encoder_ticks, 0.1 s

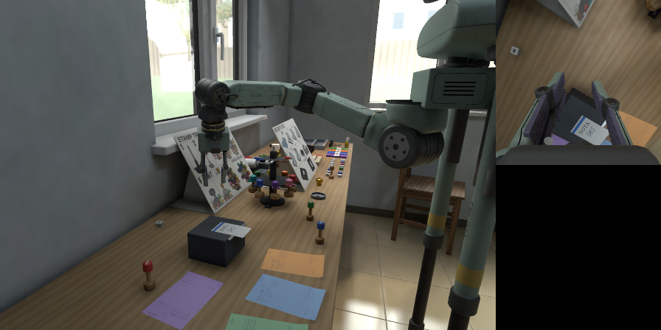R joints 42 106 -85 102 -83 98 -58, 733 49 176, 9 -19 -98, -88 -47 1, 39. Torso joints 618. Base. Camera 364 825 436, 31 -92 -25, -95 -32 0
2522,3258,1076,3210,1100,3163,1392,39,618,0,0,2048

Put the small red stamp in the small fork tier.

2445,3243,1063,3168,1107,3150,1428,42,618,0,0,2048
